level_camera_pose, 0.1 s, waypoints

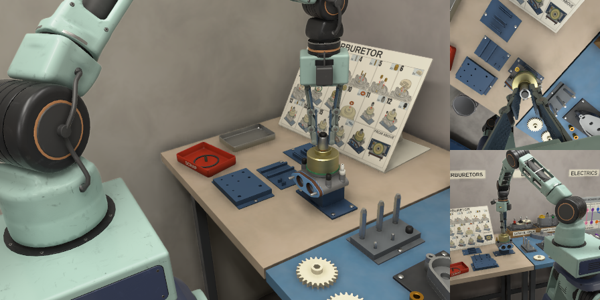R 175 433 881, 0 100 -1, 99 0 -17, 23. Base. Camera 610, -4 46 89, 100 9 0
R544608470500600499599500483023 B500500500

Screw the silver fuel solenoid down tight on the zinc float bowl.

R544608470500600499598500482014
